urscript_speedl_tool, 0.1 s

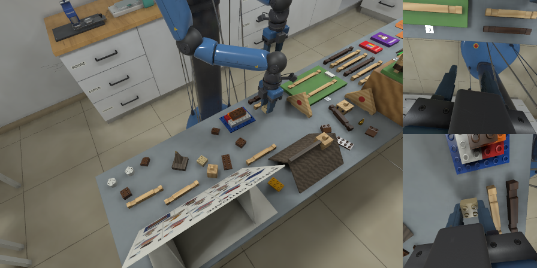R 209 709 648, 0 100 0, -43 0 90, 30. L 253 599 864, 0 100 0, -92 0 -39, 50. Base. Camera 750, -9 80 59, 99 11 0

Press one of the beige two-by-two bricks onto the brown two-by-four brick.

speedl(in_tool([0.081, 0.028, -0.184, 0.01, -0.01, -0.09]), a=5) # right
rq_move(254) # right
speedl(in_tool([0.000, 0.000, 0.000, 0.00, 0.00, 0.00]), a=5) # left
rq_move(120) # left
set_base([0.000, 0.000, 0.00])
